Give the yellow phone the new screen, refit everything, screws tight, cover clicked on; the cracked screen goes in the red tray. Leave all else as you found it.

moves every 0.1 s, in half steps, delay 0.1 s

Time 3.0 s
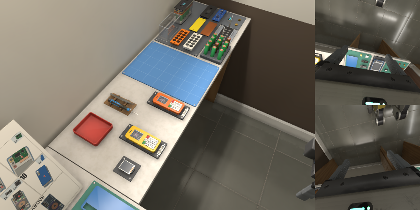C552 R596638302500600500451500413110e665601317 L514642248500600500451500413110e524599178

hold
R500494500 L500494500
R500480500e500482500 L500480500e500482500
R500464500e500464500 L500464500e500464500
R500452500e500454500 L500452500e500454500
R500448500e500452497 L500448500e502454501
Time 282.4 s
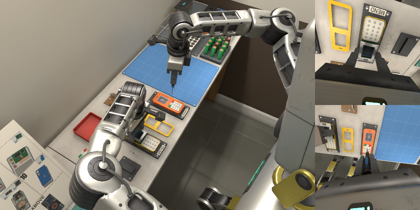C552 R521650392500600500516500599015e593598398 L489682356500600500449500414048e477608288

hold
L500502500
L500506500499500502500
L500510500
L500508500499500502500
L500506500499500502500
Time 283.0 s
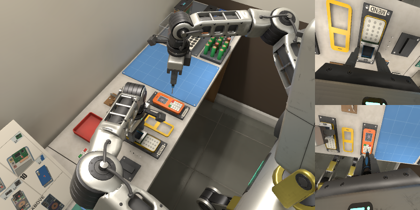C552 R521650392500600500516500599015e593598398 L489683356499600499449499414048e477609288

L500502500
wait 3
L500502500
hold
L500504500
L500504500
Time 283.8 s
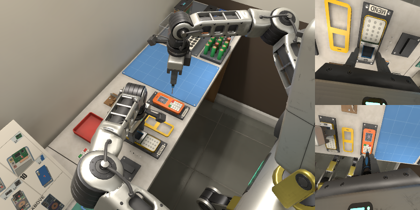C552 R521650392500600500516500599015e593598398 L489684356499600499449498414048e477609289

hold
hold
hold
L500500500500500500503
hold
hold
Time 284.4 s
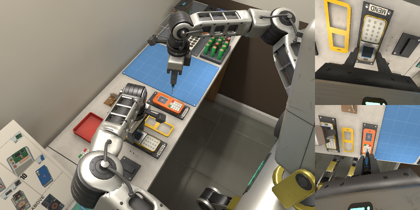C552 R521650392500600500516500599015e593598398 L489684356499600499449499414051e477609289

hold
L500498500
L500494500
L500486500
L500478500
L500480500
L501490498
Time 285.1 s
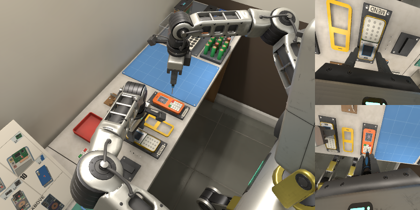C552 R521650392500600500516500599015e593598398 L489681357499600499449499414051e477608288

hold
hold
hold
L489500478500500500460
L479500455501500498460
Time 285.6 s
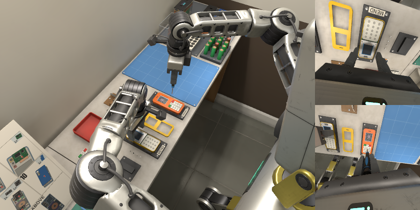C552 R521650393500600500516500599015e593598398 L489680355499600499449498414040e476607286

L473502440501500498469
L475508442501500498500e473492445
L481522459
L491532480
L498526493
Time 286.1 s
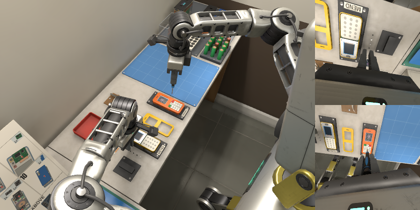C552 R521650392500600500516500599015e593598398 L483684343500600500449500414008e470608275

hold
hold
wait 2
L500506500
L500510500499500502500
L500512500
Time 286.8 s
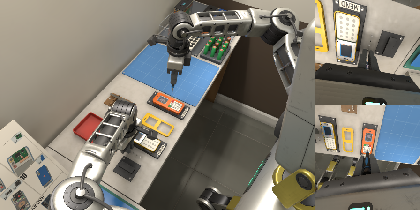C552 R521650392500600500516500599015e593598398 L483686343500600500449500414008e470609276

L500508500
hold
hold
L500500500
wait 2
L500500500500500500503
L500500500500500500503
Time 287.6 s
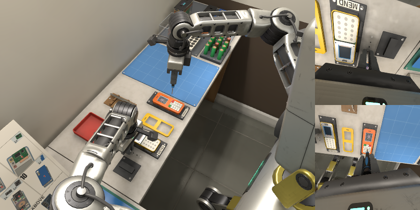C552 R521650392500600500516500599015e593598398 L483688343499600500449499414009e470609276

hold
L500500500500500500496
hold
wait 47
L500500500500500500497
hold
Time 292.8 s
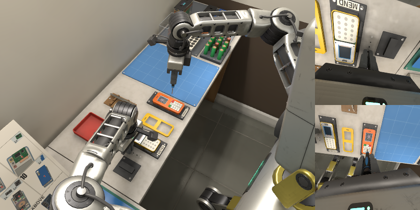C552 R521650392500600500516500599015e593598398 L483688343499600500449499414004e470609276

hold
L500500500500500500509
hold
hold
hold
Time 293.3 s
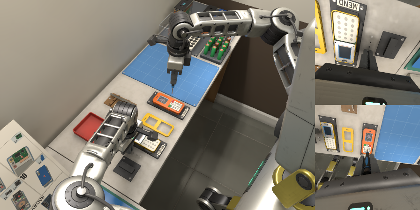C552 R521650392500600500516500599015e593598398 L483688343499600500449499414004e470609276

hold
L500490500
L502480501
L510466510
L520460523
L538472548e526488544
L553492565501500498500e537498566
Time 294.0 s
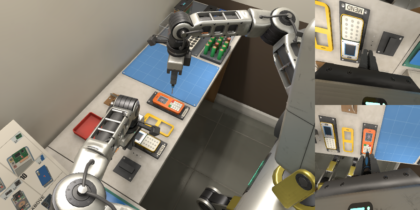C552 R521650392500600500516500599015e593598398 L486680346499600500449499414004e473606280

L554508564
L541514548
L520510526
L505504509
hold
